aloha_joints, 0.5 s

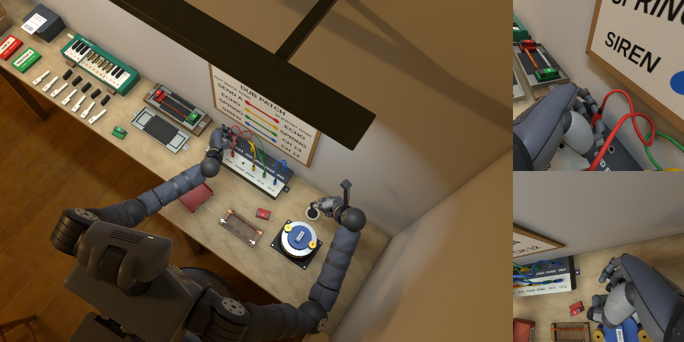R joints 30 37 -11 88 64 -89 62, 563 -263 193, -18 78 -60, 71 -32 -63, 13, tips 17 27 106, 18 67 108, 6 43 74, -10 41 66, -21 39 60. L joints 23 5 -29 69 141 47 -50, 692 142 58, 72 -34 -60, -45 -89 -3, 4, tips 20 -33 104, 19 -58 107, 7 -45 63, -10 -43 56, -22 -42 51. Torso joints 840. Base. Camera 53 -301 1647, 32 17 -93, 51 -86 2
[0.402, 0.092, -0.510, 1.207, 2.467, 0.826, -0.871, 0.04, 0.020, -0.033, 0.104, 0.019, -0.058, 0.107, 0.007, -0.045, 0.063, -0.010, -0.043, 0.056, -0.022, -0.042, 0.051, 0.523, 0.646, -0.200, 1.536, 1.111, -1.556, 1.082, 0.13, 0.017, 0.027, 0.106, 0.018, 0.067, 0.108, 0.006, 0.043, 0.074, -0.010, 0.041, 0.066, -0.021, 0.039, 0.060, 0.840, 0.000, 0.000, 0.000]

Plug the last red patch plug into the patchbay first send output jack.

[0.322, 0.147, -0.499, 1.380, 2.519, 0.884, -0.935, 0.14, 0.018, -0.027, 0.106, 0.017, -0.067, 0.107, 0.007, -0.044, 0.073, -0.010, -0.041, 0.062, -0.021, -0.039, 0.058, 0.523, 0.646, -0.200, 1.537, 1.110, -1.555, 1.082, 0.14, 0.018, 0.027, 0.107, 0.018, 0.066, 0.108, 0.006, 0.043, 0.074, -0.010, 0.041, 0.067, -0.021, 0.039, 0.059, 0.840, 0.000, 0.000, 0.000]
